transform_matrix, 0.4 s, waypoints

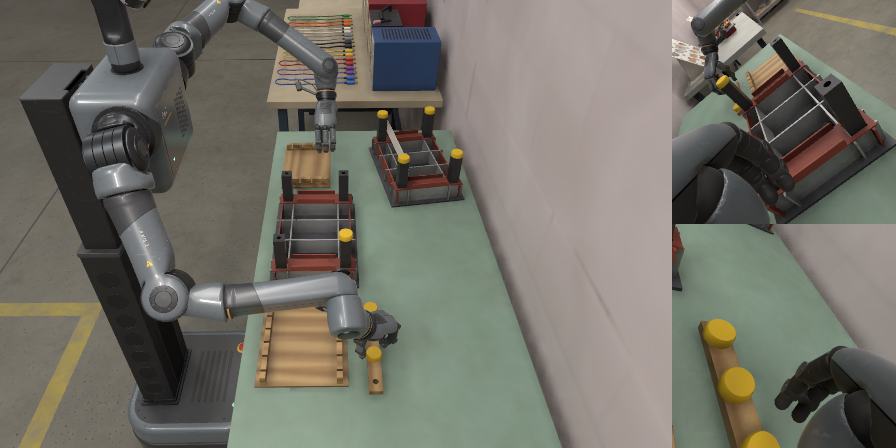R 584 -341 59, 0 1 -100, 77 63 0, 58, tips 17 9 123, 27 84 125, 6 84 124, -13 40 67. L 462 358 177, 1 -1 -100, -1 100 -1, 44, tips 17 -16 124, 26 -77 124, 6 -77 125, -15 -77 121. Base. Camera 489 -1073 1044, 1 76 -64, 100 -2 -1
right matrix: -0.634 0.773 -0.001 0.584 0.773 0.634 0.006 -0.341 0.005 0.003 -1.000 0.059; gripper: 0.058; thumb: 0.017 0.009 0.123; index: 0.027 0.084 0.125; middle: 0.006 0.084 0.124; ring: -0.013 0.040 0.067
left matrix: -1.000 -0.011 0.007 0.462 -0.011 1.000 -0.005 0.358 -0.007 -0.005 -1.000 0.177; gripper: 0.044; thumb: 0.017 -0.016 0.124; index: 0.026 -0.077 0.124; middle: 0.006 -0.077 0.125; ring: -0.015 -0.077 0.121
base: 0.000 0.000 0.000

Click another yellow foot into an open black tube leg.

right matrix: -0.643 0.766 -0.003 0.584 0.766 0.643 0.008 -0.341 0.008 0.003 -1.000 0.039; gripper: 0.047; thumb: 0.017 0.015 0.123; index: 0.027 0.079 0.125; middle: 0.006 0.079 0.124
left matrix: -1.000 -0.012 0.012 0.462 -0.012 1.000 -0.012 0.358 -0.012 -0.013 -1.000 0.177; gripper: 0.045; middle: 0.006 -0.078 0.125
